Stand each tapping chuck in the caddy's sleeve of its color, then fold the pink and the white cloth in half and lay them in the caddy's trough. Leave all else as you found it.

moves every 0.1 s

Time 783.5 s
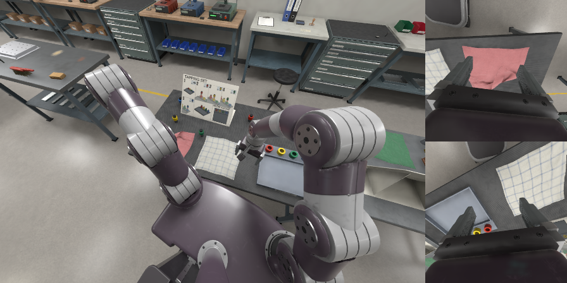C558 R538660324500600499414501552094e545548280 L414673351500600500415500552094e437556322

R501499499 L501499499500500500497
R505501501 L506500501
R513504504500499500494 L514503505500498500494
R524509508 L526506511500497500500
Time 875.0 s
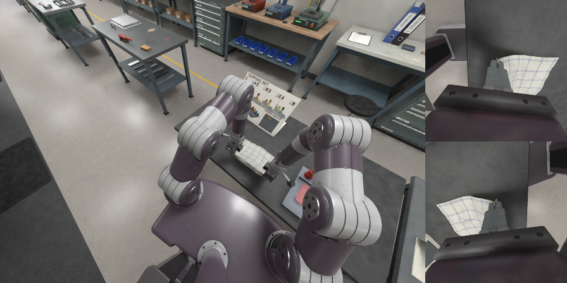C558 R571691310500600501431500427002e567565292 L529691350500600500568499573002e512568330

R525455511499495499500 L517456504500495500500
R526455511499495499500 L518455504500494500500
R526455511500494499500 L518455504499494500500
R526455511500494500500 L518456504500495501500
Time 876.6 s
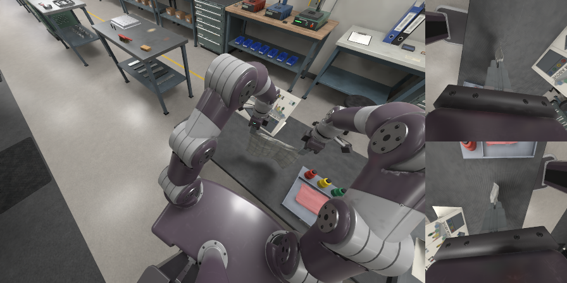C558 R596645323500600500447500415002e572545273 L548645353501600500553500585002e506547314

B502483495
B503471491
B503459487
B504449484
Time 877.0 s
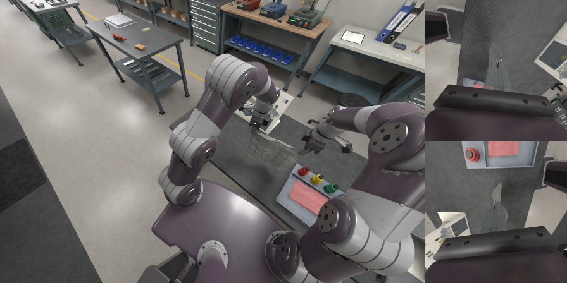C558 R598645322500600500447500415002e574545272 L549645353501600500553500585002e508547313

B505441482
B505436480
B505433479
B505432479
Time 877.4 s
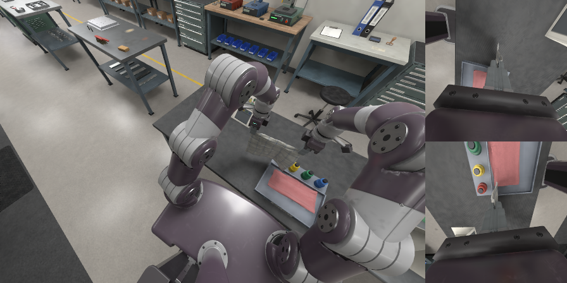C558 R597645323499600500447500415002e575545271 L548645353501600500553500585002e509547313

B505434479
B505437480
B505443482
B504451485
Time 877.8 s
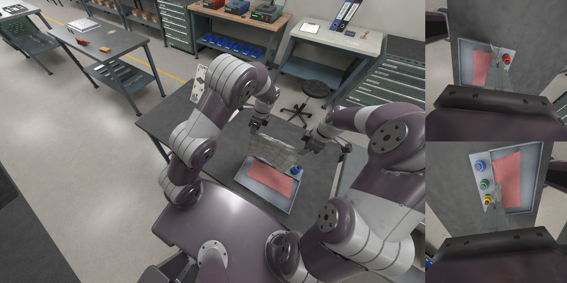C558 R596645323499600500447500415002e574545272 L548645354501600500553500585002e508547314

B503461488
B502473491
B502485495
hold
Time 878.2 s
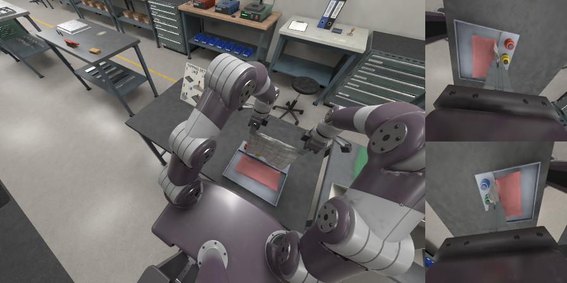C557 R595645323499600500447500415002e570545274 L547645354500600500553500585002e504547316

hold
hold
hold
hold
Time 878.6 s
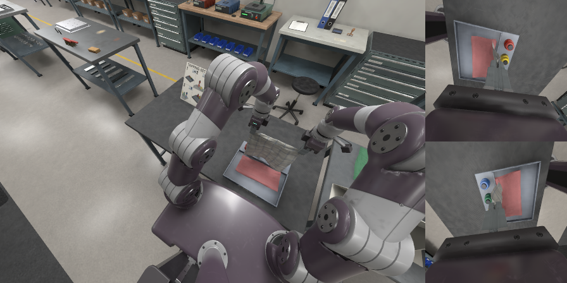C558 R597645323500600500447500415002e572545272 L548645353501600500553500585002e506547314

R501501497500500500500 L501500497500500500500
R497506493500501500500 L498506495500501500500
R493513488500502499500 L493513492500503501500
R489521481500503499500 L489519486501503501500
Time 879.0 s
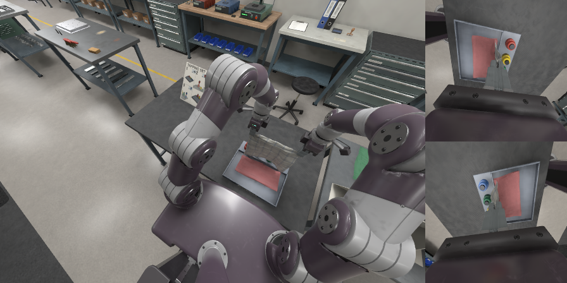C558 R595647321499600500446500416002e571545272 L547647352501600499554500584002e506548314

R487525475500503499500 L486523480501503501500
R485525472 L483524475
R483524471 L481523473
R481525471 L480524472
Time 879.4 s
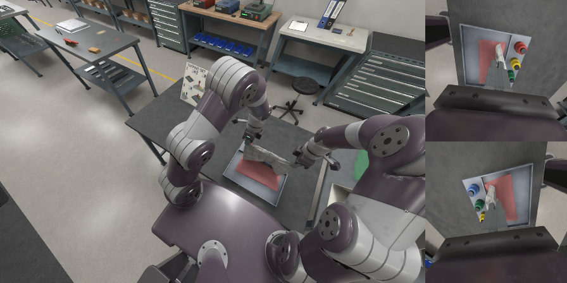C558 R590656312500600501444500417002e570545271 L543656344500600500556499583002e506547312

R481527471 L479526472
R481529471 L478528472
R482530471 L479530471
R482531471 L479530471
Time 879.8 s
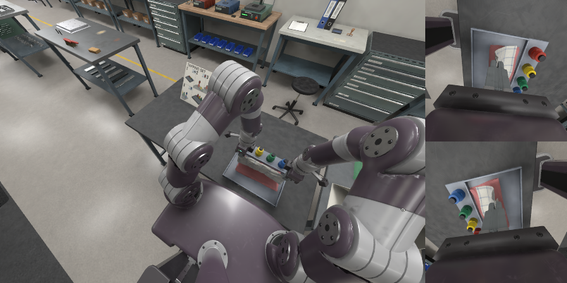C558 R581669299500600501444500417002e570547273 L534669332500600500556500583002e508550311

R481531471 L479529471
R482529473 L480527473
R484526475 L482526476
R492525486 L490525487
